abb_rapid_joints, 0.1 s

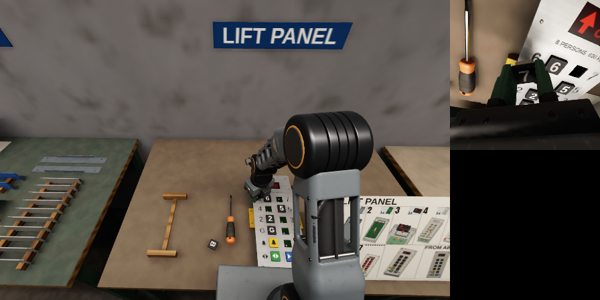R joints -9 29 121 1 29 -23, 436 64 83, 0 0 -100, 53 -85 0, 29. Torso joints 579. Base. Camera 20 170 758, 70 3 -72, 4 -100 0
MoveAbsJ [-9.4,29.5,121.5,0.5,28.7,-23.1], vmax, fine, tool0;
g_MoveTo 28.7;
Set_torso [578.7];
Set_base [0.0,0.0,0.0];

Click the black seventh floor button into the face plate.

MoveAbsJ [-0.3,29.8,121.2,-0.7,28.8,-11.2], vmax, fine, tool0;
g_MoveTo 0.0;
Set_base [0.2,0.0,0.0];
